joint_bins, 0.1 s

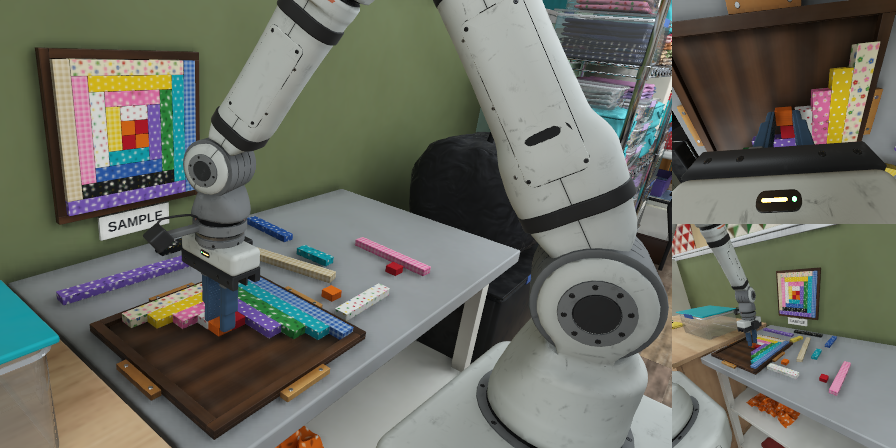R joints -21 27 122 0 32 108, 469 160 34, 0 0 -100, 100 6 0, 24. Torso joints 443. Base. Camera -43 513 434, 61 -70 -37, -72 -69 9

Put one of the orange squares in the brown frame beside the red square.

129 129 127 128 128 127 44 128 128 128 128
